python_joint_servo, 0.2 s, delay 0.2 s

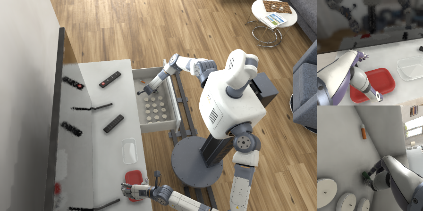R joints 6 54 -51 61 -145 76 -67, 204 -591 15, -45 8 -89, -20 -98 1, 2, tips 15 35 125, 16 59 126, 6 44 67, -10 40 59, -22 40 54. L joints 48 56 -72 101 46 -23 65, 580 160 311, 9 -58 -81, -99 4 -14, 96, tips 15 19 119, 21 -112 121, 4 -113 121, -12 -114 118, -28 -111 98. Torso joints 713. Base. Camera 614 446 1568, -21 -49 -85, -95 31 6
right.servo_j([0.097, 0.934, -0.898, 1.072, -2.535, 1.328, -1.172])
right.gripper.move(0.002)
right.move_thumb(0.015, 0.035, 0.125)
right.move_index(0.016, 0.059, 0.126)
right.move_middle(0.006, 0.044, 0.067)
right.move_ring(-0.010, 0.040, 0.059)
right.move_little(-0.022, 0.040, 0.054)
left.servo_j([0.839, 0.969, -1.262, 1.762, 0.800, -0.402, 1.134])
left.gripper.move(0.096)
left.move_thumb(0.015, 0.019, 0.119)
left.move_index(0.021, -0.112, 0.121)
left.move_middle(0.004, -0.113, 0.121)
left.move_ring(-0.012, -0.114, 0.118)
left.move_little(-0.028, -0.111, 0.098)
torso.move(0.713)
base.move(0.000, 0.000, 0.000)

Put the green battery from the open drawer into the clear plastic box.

right.servo_j([0.076, 0.978, -0.892, 1.145, -2.518, 1.352, -1.152])
right.gripper.move(0.000)
right.move_thumb(0.016, 0.040, 0.123)
right.move_index(0.017, 0.054, 0.124)
right.move_middle(0.006, 0.044, 0.065)
right.move_ring(-0.010, 0.041, 0.059)
right.move_little(-0.021, 0.041, 0.052)
left.servo_j([0.838, 0.970, -1.262, 1.763, 0.800, -0.402, 1.134])
left.move_thumb(0.015, 0.020, 0.118)
left.move_index(0.021, -0.115, 0.120)
left.move_ring(-0.012, -0.114, 0.117)
left.move_little(-0.029, -0.111, 0.097)
